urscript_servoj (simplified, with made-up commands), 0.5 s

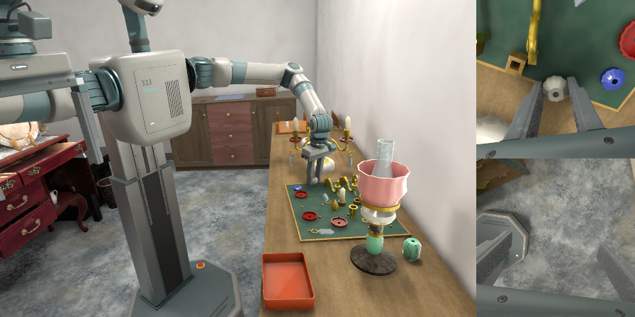R joints 106 76 -76 112 -75 115 -140, 454 -479 442, 0 0 -100, 0 -100 0, 128. L joints 77 63 -108 105 79 -71 22, 481 432 29, -13 5 -99, -38 -92 0, 36. Torso joints 789. Base. Camera 928 -608 594, -59 72 -37, 79 60 -9
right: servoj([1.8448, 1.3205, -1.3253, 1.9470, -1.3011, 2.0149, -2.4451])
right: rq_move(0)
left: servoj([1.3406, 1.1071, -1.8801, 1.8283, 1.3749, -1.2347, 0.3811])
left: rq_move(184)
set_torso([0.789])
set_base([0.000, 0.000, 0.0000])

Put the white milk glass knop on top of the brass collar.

right: servoj([1.8451, 1.3210, -1.3251, 1.9481, -1.3007, 2.0150, -2.4445])
left: servoj([1.4227, 1.1723, -1.8387, 1.8609, 1.4368, -1.3343, 0.3219])
left: rq_move(203)
set_base([0.000, 0.000, -0.0005])
